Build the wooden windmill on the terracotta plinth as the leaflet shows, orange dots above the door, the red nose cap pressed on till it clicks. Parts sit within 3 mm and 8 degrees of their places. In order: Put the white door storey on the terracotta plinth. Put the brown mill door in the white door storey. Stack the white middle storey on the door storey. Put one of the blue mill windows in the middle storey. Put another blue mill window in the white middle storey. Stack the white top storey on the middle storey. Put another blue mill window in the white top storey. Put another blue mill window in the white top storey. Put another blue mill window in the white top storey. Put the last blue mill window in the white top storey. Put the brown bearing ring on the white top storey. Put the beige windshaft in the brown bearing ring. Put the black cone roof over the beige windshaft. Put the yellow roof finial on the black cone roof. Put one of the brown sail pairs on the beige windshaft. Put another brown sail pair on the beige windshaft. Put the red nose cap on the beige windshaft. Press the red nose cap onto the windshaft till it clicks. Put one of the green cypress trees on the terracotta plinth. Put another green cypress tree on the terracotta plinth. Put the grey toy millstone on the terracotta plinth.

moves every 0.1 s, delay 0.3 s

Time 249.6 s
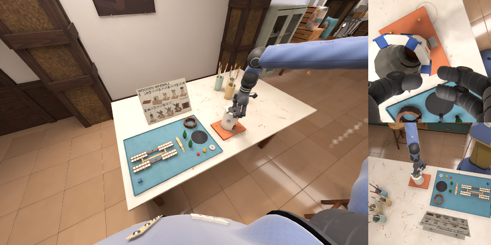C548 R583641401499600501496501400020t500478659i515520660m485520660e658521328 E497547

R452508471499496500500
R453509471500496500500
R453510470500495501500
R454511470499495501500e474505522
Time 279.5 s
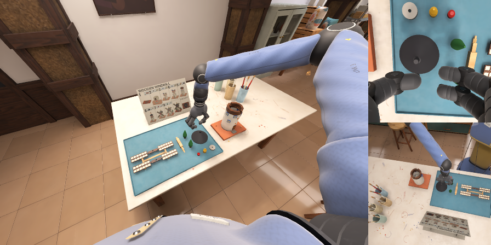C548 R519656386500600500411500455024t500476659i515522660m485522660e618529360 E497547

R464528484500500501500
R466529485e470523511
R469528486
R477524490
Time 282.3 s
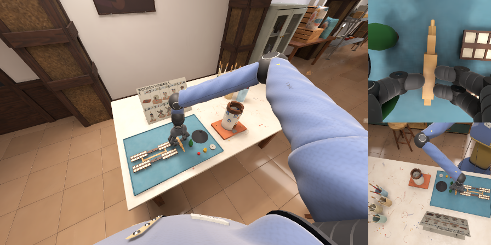C548 R490687375500600500411500455012t500481660i515516661m485516661e587553373 E497547

Rt500508496i500494497m500494497
Rm500494498
hold
hold
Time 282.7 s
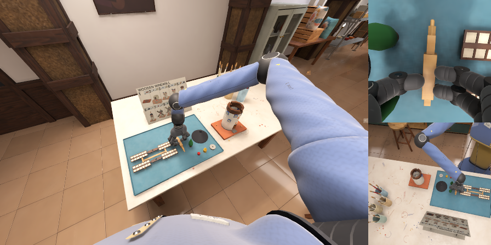C548 R490687375500600500411500455013t500481659i515516660m485516660e587553373 E497547

R499485499
R499469499
R499454499501500499500e503467499
R499447499e501462497
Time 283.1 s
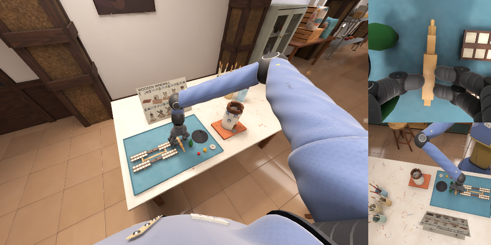C548 R490687374500600500411500455012t500481659i515516660m485516660e587553373 E497547

R498443499500500498500e502461496
R499445498e502465495
R500442501500500498500
R503445501500500498500
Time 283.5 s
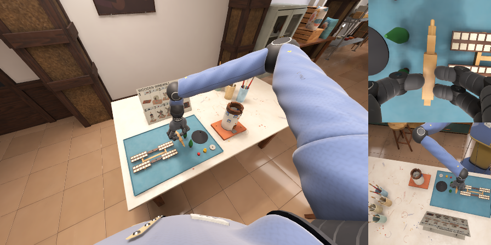C548 R490666375501600502411501455012t500481659i515516660m485516660e589540372 E497547

R511450504500500498500
R521454508500500497500e517467488
R531463513e520456482
R538471515501500498500e525459479
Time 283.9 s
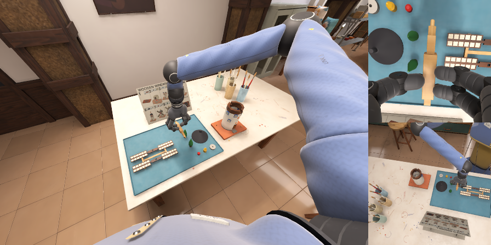C548 R491643375503600502411503455012t500481659i515516660m485516660e591524369 E497547

R544478517501501498500e527463477
R547485519501500498500e528471478
R549490520501500497500
R550494521
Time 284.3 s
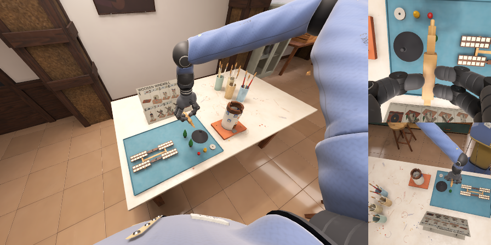C548 R506628381506600504411507455012t500481659i515516660m485516660e601507362 E497547

R550497521501500497500e532502485
R550498520501500497500e529501485
R549498519501500497500e529502485
R550498519501500497500e528504485
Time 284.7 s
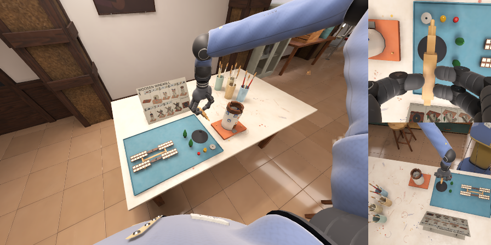C548 R528625391508600504411509455012t500481659i515516660m485516660e615500353 E497547

R550499519501500497500e527505485
R550499520e525505485
R550500520502501498500e524506486
R549501520502501497500e522507487
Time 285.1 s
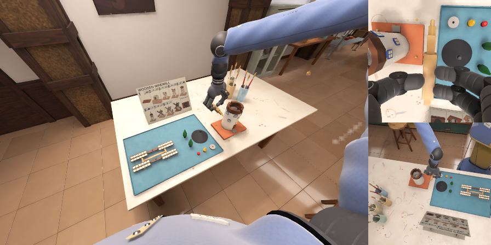C548 R551625400511599505411513455012t500481659i515516660m485516660e627500346 E497547

R549503519e519508489
R547505518501500498500e518510490
R537507514e514510493
R525509509501500498500
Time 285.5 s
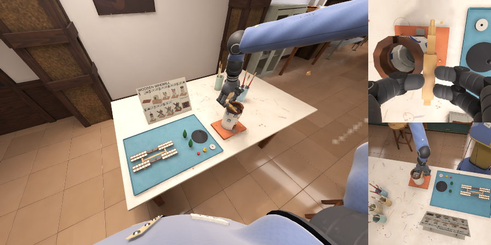C548 R573626409514599506411515456012t500481659i515516660m485516660e638502339 E497547

R512506505
hold
hold
R499498498
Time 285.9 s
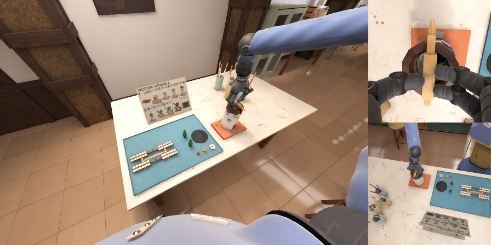C548 R587630415515599507412517456012t500481659i515516660m485516660e643505335 E497547

hold
hold
R498499499
R498501499501500500500
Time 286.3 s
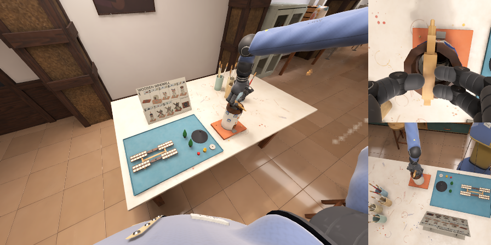C548 R588630416516598507412518456012t500481659i515516660m485516660e644506335 E497547

R498503499
R498503499501499500500
R498502499
R499502499
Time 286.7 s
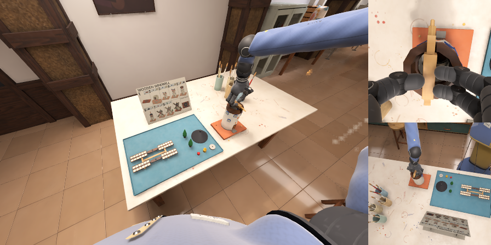C548 R588631416516598508412518456012t500481659i515516660m485516660e644506335 E497547

R499502499
R499501499
R498500498
hold
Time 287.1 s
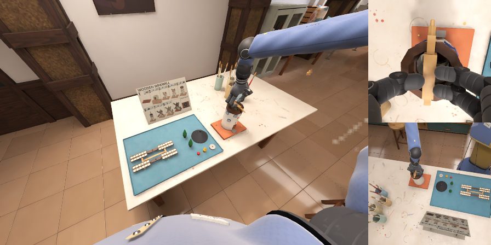C548 R587633416516598509412518456012t500481659i515516660m485516660e644507336 E497547

R498499498500500501500
R499499499499500503500
R500500499498500505500
R501501500497500506500
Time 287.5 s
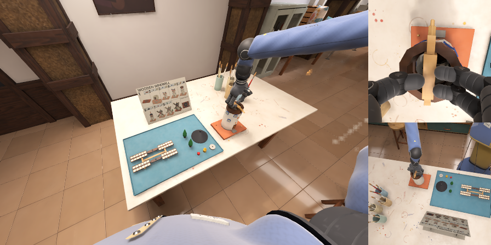C548 R587633415516598509412518456012t500481659i515516660m485516660e644508336 E497547

R501502500496500508500
R501503500495500508500
R501503499497500507500
R500502500499500504500
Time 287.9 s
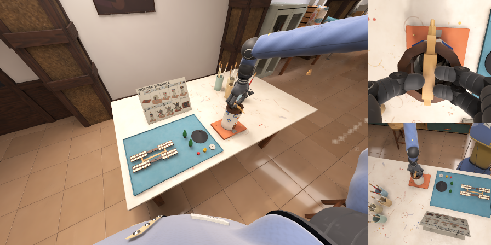C548 R587634416508600505411509455012t500481659i515516660m485516660e647510334 E497547

R500502499m500493496
R499503499
R499502499e497501503
hold
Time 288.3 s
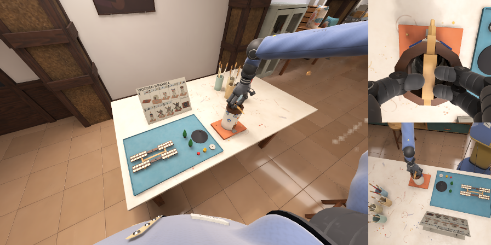C548 R588636416499600501411500455012t500481659i515516660m485516660e650513332 E497547

hold
hold
Rt500504498i500497499m500496498
R499499499t500501500i500499500m500499500
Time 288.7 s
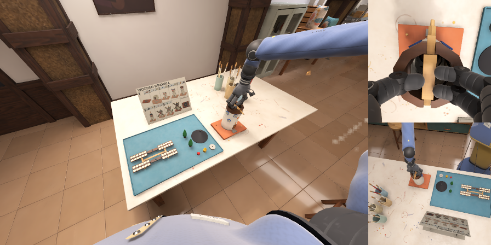C548 R588637416500600501411500455012t500481659i515516660m485516660e650513333 E497547

Rt500499500i500501500m500501500
Rt500497500i500503500m500503500
Rt500496500i500504500m500504500
Rt500497500
Rt500499500
hold
